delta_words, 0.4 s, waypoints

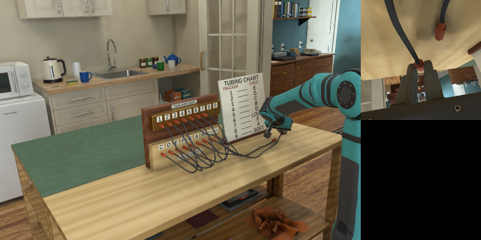R 461 514 1391, 43 67 60, -81 0 58, 12. Base. Camera 568, -1 30 95, 100 4 0

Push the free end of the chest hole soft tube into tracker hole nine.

R left 100 up 114 near 51 ccw 31 close 12 B500500500
